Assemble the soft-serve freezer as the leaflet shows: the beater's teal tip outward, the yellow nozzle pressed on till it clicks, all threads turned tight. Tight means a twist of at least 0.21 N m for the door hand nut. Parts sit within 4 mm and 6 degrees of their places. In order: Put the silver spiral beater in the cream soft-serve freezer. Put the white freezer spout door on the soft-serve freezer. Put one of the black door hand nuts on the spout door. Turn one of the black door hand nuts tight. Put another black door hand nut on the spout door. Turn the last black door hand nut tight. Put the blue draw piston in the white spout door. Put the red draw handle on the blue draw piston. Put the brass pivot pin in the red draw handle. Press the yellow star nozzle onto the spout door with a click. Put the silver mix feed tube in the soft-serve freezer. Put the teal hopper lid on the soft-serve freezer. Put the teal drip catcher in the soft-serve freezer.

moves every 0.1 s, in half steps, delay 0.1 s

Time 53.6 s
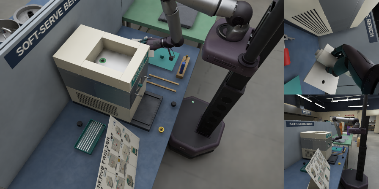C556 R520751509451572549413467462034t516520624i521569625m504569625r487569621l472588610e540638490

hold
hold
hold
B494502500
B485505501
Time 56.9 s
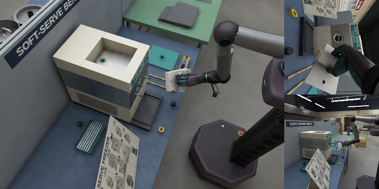C556 R570748439439560552422469445034t515520624i521569625m504569625r488570622l472588610e596640421

R431476441539472520500
R433476442539472520500
R431474441539472520500
R431474442540472518500
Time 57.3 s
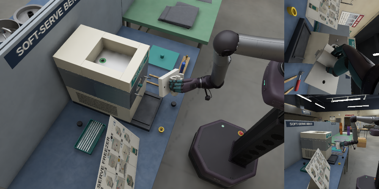C556 R558744429425541552436476427034t515520624i521569625m504569625r488570622l472588610e594642409

R431476442538472517500
R432476443538472517500
R432476443537472519500
R435476447536472518500
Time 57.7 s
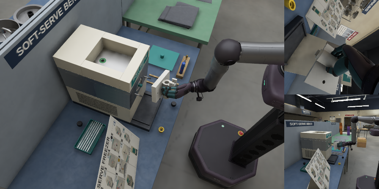C556 R545740419414522546451488414034t515520624i521569625m504569625r488570622l472588610e594644398

R441478452532476516500
R460482468523484512500
hold
R496494496505496503500
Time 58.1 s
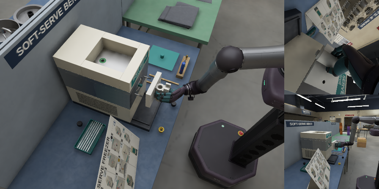C556 R536736411408508537462499407034t515520624i521569625m504569625r488570622l472588610e595646390

hold
hold
hold
R496494503502500501500
R488494505504500504500
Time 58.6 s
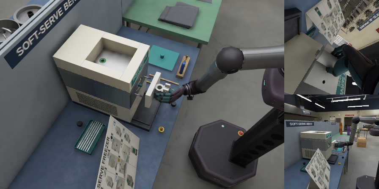C556 R535736411407507536464500407034t515520624i521569625m504569625r488570622l472588610e595646390

R483492507506500505500
R483494507506498505500
R488494505
R494494504
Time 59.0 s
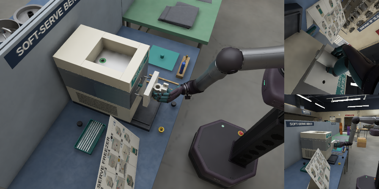C556 R532735412407504536464502407034t515520624i521569625m504569625r488570622l472588610e595646390

R499494502502500501500
hold
hold
hold
R501496503t500537487r501494498l501500500
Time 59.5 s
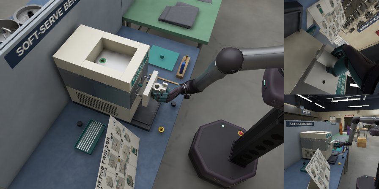C556 R532735412407504536464503407034t515520624i521569625m504569625r488570622l472588610e595646390

R496496504
R493496505
R490498506
R490496506
